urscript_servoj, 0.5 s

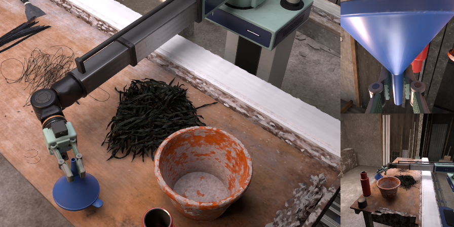R joints 1 86 274 159 87 -70 80, 1019 205 129, 34 94 -7, -94 33 -12, 17. Torso joints 562. Camera 1260 727 906, -50 -46 -73, -67 74 0
servoj([0.0098, 1.5072, 0.274, 0.159, 1.5186, -1.2295, 1.4049])
rq_move(210)
set_torso([0.562])

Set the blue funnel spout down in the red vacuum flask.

servoj([-0.0322, 1.6063, 0.272, 0.161, 1.5017, -1.1911, 0.7068])
rq_move(230)
